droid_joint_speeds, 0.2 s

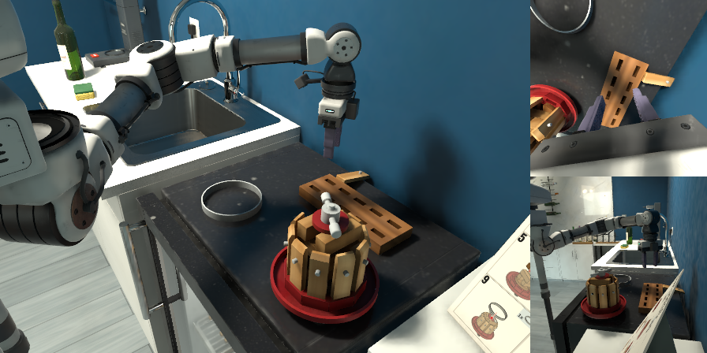R joints -41 101 84 87 79 96 17, 798 -32 153, 0 0 -100, 90 44 0, 50. Torso joints 656. Base. Camera 175 -510 568, 56 63 -54, 75 -67 0

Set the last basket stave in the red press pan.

[0.19, -0.11, 0.05, -0.41, 0.19, 0.00, 1.72, 0.55, 0.000, 0.000, 0.000, 0.00]
